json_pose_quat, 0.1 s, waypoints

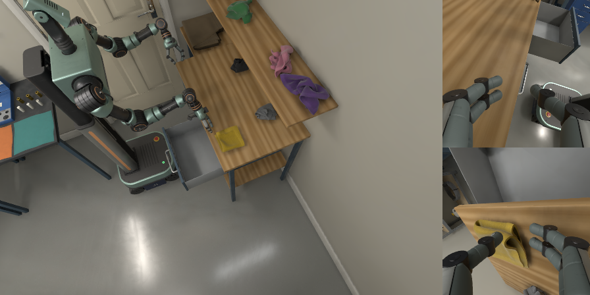R 550 -317 852, 23 -51 -83, 17 86 -49, 38, tips 0 -28 145, 12 27 146, -12 27 147. L 522 222 910, 10 -72 -68, -96 -24 12, 40, tips 0 29 145, 12 -28 146, -12 -28 146. Base. Camera 417 -1085 2148, 10 43 -90, 93 -35 -6
{"right": {"position": [0.550, -0.317, 0.852], "rotation": [0.135, 0.051, 0.954, -0.262], "gripper": 0.038, "thumb": [0.000, -0.028, 0.145], "index": [0.012, 0.027, 0.146], "middle": [-0.012, 0.027, 0.147]}, "left": {"position": [0.522, 0.222, 0.910], "rotation": [0.286, 0.738, -0.544, 0.277], "gripper": 0.040, "thumb": [0.000, 0.029, 0.145], "index": [0.012, -0.028, 0.146], "middle": [-0.012, -0.028, 0.146]}, "base": [0.000, 0.000, 0.000]}

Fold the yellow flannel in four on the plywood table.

{"right": {"position": [0.564, -0.328, 0.863], "rotation": [0.117, 0.149, 0.956, -0.224], "gripper": 0.041, "thumb": [0.000, -0.030, 0.145], "index": [0.012, 0.029, 0.146], "middle": [-0.012, 0.028, 0.146]}, "left": {"position": [0.521, 0.222, 0.910]}, "base": [0.001, 0.000, 0.000]}
